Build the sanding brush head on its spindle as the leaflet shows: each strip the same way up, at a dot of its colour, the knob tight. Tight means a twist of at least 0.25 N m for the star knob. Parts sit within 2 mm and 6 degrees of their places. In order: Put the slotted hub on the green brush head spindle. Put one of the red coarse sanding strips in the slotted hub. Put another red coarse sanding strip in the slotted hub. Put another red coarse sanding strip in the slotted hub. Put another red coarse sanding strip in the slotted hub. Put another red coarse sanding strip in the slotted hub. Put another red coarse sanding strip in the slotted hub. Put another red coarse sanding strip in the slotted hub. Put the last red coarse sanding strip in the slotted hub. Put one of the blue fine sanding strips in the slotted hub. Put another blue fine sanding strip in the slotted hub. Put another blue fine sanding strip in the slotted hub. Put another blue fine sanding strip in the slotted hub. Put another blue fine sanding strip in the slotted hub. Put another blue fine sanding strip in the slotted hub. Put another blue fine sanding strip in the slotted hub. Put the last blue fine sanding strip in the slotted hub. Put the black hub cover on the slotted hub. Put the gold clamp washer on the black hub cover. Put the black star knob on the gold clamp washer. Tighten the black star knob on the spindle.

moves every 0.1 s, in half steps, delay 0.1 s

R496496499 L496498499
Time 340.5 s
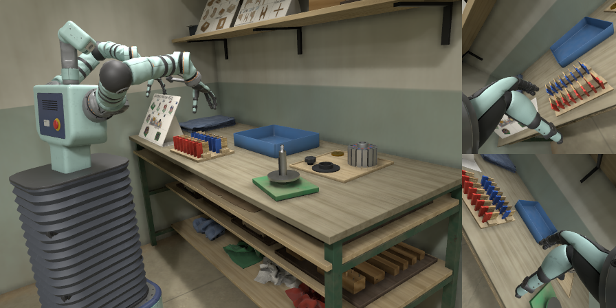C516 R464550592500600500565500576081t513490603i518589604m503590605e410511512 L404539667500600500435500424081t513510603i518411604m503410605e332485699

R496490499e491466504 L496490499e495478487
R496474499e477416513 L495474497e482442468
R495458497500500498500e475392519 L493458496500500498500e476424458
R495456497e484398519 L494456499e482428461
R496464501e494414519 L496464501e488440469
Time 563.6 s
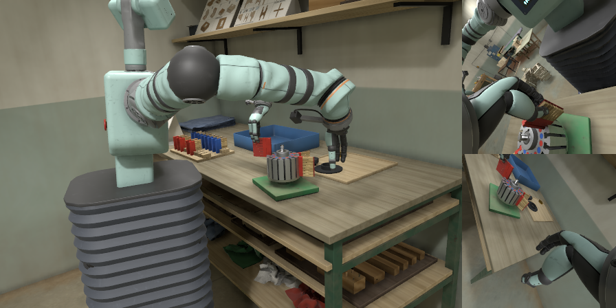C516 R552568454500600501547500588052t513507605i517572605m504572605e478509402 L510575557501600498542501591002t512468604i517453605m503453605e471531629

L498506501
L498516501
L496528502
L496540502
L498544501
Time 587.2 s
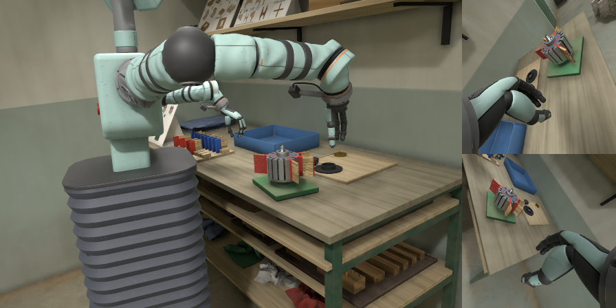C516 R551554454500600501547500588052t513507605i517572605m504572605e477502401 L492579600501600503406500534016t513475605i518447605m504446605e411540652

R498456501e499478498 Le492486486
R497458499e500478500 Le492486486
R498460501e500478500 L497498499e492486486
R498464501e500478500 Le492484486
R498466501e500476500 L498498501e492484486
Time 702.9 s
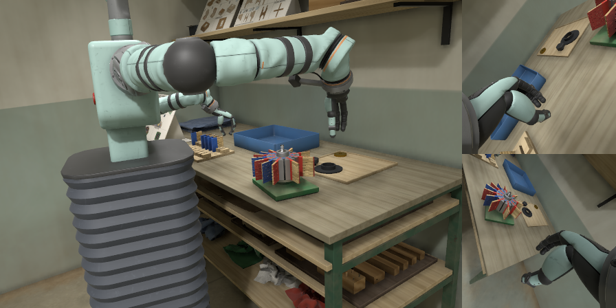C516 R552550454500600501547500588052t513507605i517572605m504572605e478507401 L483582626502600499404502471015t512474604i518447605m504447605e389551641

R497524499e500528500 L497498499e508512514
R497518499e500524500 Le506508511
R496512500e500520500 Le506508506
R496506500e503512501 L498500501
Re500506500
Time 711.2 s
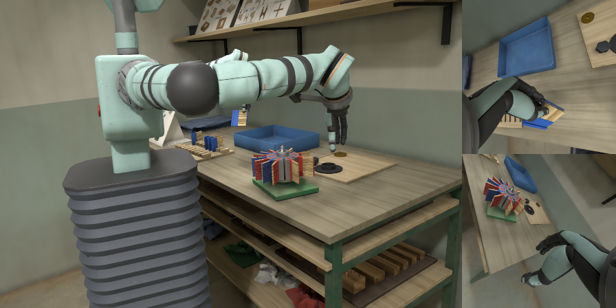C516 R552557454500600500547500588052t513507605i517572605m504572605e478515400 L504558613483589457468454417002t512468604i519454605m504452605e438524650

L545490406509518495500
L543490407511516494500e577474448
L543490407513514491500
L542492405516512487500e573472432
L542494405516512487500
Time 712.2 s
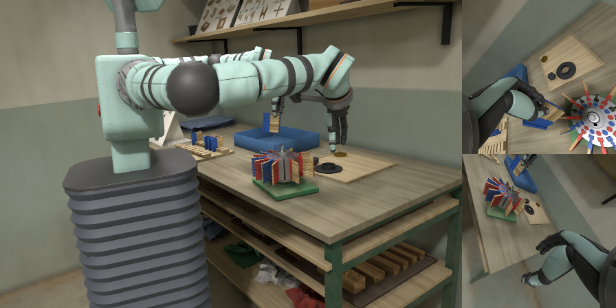C516 R552557454500600500547500588052t513507605i517572605m504572605e478515400 L531556561491599489441486421002t512468604i519454605m504452605e478512612

L541492408511514487500e527510397
L541494410511514487500t502487495m500506497e518514398
L539504416508516489500
L537524424502516495500
L528546442499514498500
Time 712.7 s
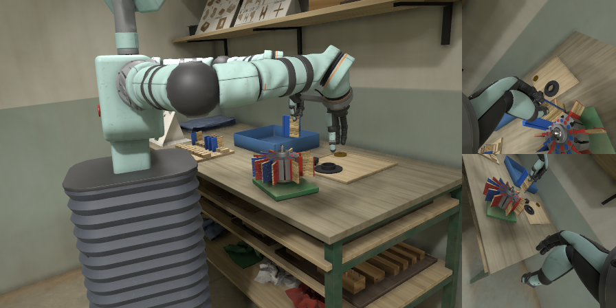C516 R552557454500600501547500588052t513507605i517572605m504572605e478515400 L544556536500600501430500429002t513468604i519454605m503453605e485514584

L514562467499510498500
L505558488
L500538500
L497520504
hold
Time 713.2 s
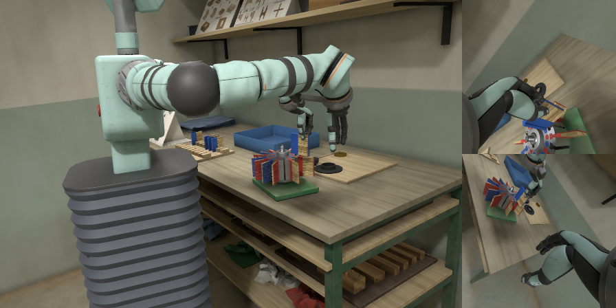C516 R552557454500600501547500588052t513507605i517572605m504572605e478515400 L548570530500600501426500433002t513468604i519454605m503453605e484522573

L496500502
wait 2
R496496502
hold
L496496505
hold
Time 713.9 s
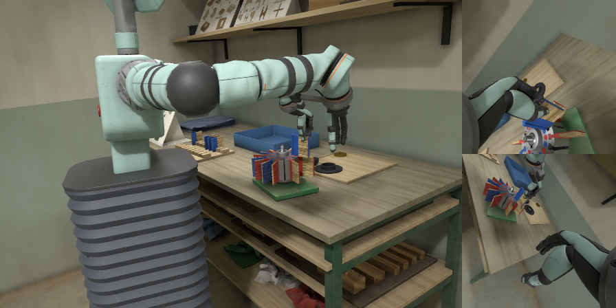C516 R552557454500600501547500588052t513507605i517572605m504572605e477515400 L548571530500600500426500433002t513468604i519454605m503453605e484523574

hold
hold
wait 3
L495498503500496496500
L492500502500494491500
L492502502501496493500i498509496
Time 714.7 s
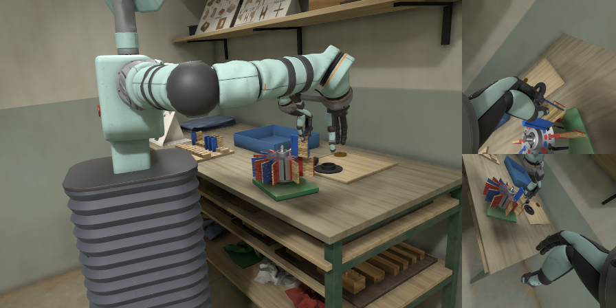C516 R552557454500600501547500588052t513507605i517572605m504572605e477515400 L547571530502600500427502432002t513468604i519454605m503453605e484523574

L495506503
L496508502
L498508501
L496508502
L496508502
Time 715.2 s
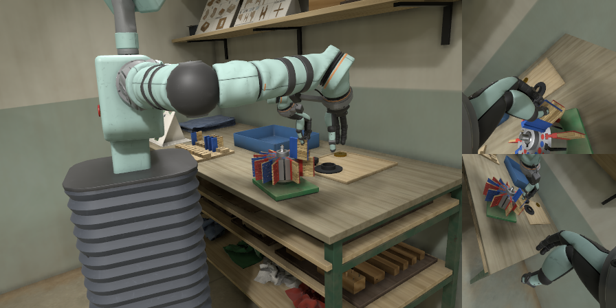C516 R552557454500600501547500588052t513507605i517572605m504572605e477515400 L547574530504600501428504431002t513468604i517453605m503454605e483525574

hold
L496502502
hold
hold
L496490502
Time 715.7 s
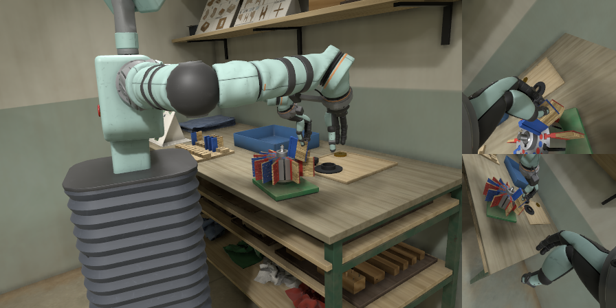C516 R552557454500600501547500588052t513507605i517572605m504572605e478515400 L547575530504600501428504431002t513468604i517453605m503454604e483526574

L496482502
L496478502
L496478502t500487495m501504498
L496484502
hold
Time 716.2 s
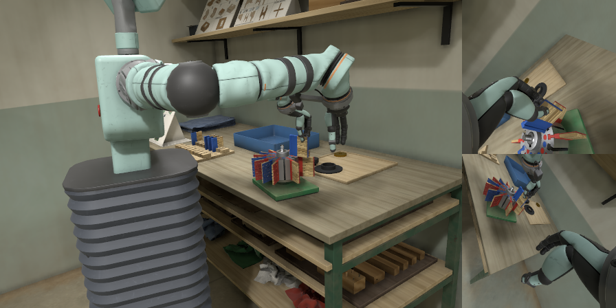C516 R552557454500600501547500588052t513507605i517572605m504572605e478515400 L547571530504600501428504431002t513468604i517453605m504454605e484524575

hold
hold
hold
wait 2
L496498502495504498500
L496502502489508497500
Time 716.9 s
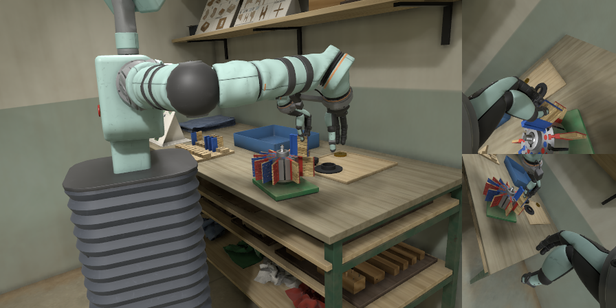C516 R552557454500600501547500588052t513507605i517572605m504572605e477515400 L547571530505600500428504431002t512468604i517454605m504453605e484524576

L496504502
L496506502497502499500
L496508500500502500500
L496508500
L498508501
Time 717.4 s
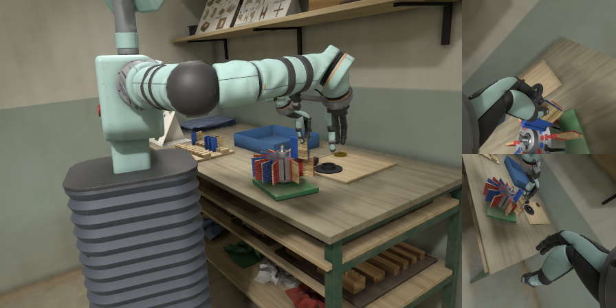C516 R552557454500600501547500588052t513507605i517572605m504572605e477515400 L547573530506600496425502434002t512468604i517454605m504453605e484526578

L499508503
L497504504
hold
hold
hold
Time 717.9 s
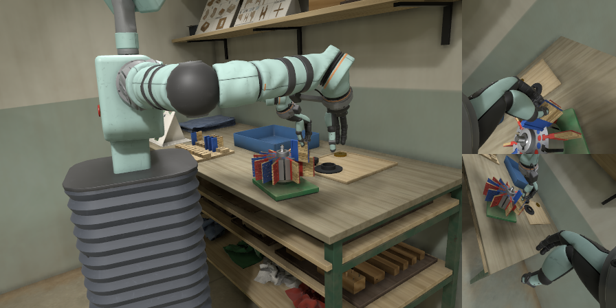C516 R552557454500600501547500588052t513507605i517572605m504572605e477515400 L547575530506600496425502434002t512468604i517454605m504453605e483527578

L496506500
L496516502
L496528502
L496538502
L498542501
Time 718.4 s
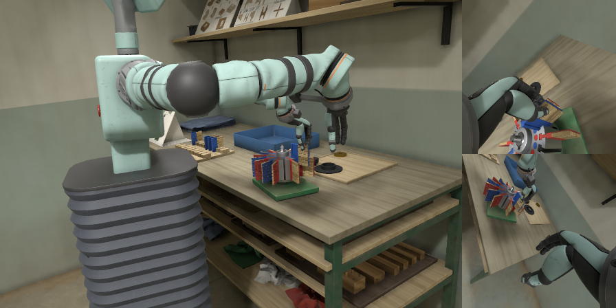C516 R552557454500600501547500588052t513507605i517572605m504572605e477515400 L547579530506600496425502434002t512468604i517454605m504453605e483529577

L496542502e496508488
L496532502e499498489
L496518502e500498491
L496508502e499498494
hold
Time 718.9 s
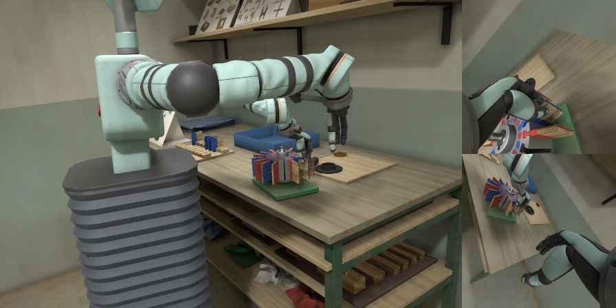C516 R552557454500600501547500588052t513507605i517572605m504572605e477514400 L547590530506600496425502434002t512468604i517454605m504453605e482531575

hold
hold
L496492500t500493498i500505498m500502499
L495490498t499500500i500501500m500501500e503490496
L496484502t500501500i500499500m500499500e504486498
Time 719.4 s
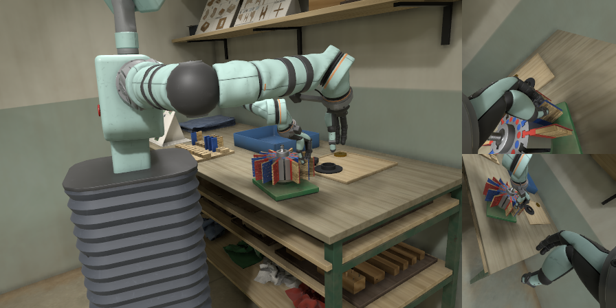C516 R552557454500600501547500588052t513507605i517572605m504572605e478514400 L547590530506600496425502434003t512469604i517453605m504453605e482531575

L497474504t500501500i500498500m500498500e503486501
L497454504t500502500i500498500m500497500e506476506
L495434507t500502500i500497500m500497500
L486424525500508500500t500504500i500495500m500496500
L477428546500514500500t501504500
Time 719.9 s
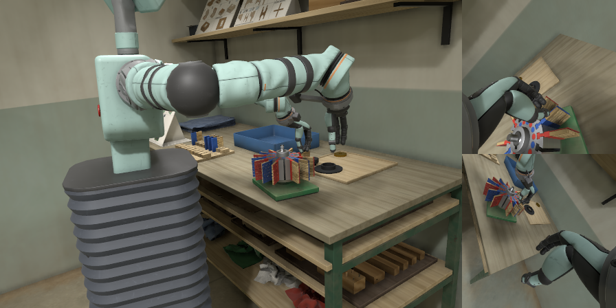C516 R552557454500600501547500588052t513507605i517572605m504572605e477515400 L547578531506600496424502435009t512472605i517450605m504450605e484525578

L470456571499520503500i501497500m499498500
L466484589498526508500m499499500
L467500599497528511500
L470504602497528511500m500499500
L472506601497530511500
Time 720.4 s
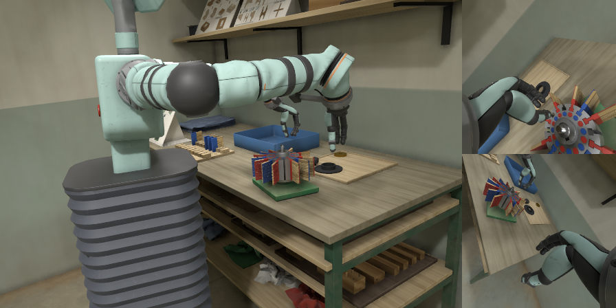C516 R552557454500600501547500588052t513507605i517572605m504572605e477515400 L538571555499600493411496456016t513475605i518446605m503447605e478521612

L475506602498530513500
L475506602499528514500
L475506602498528513500
L475506602498528513500
L474504600500530513500
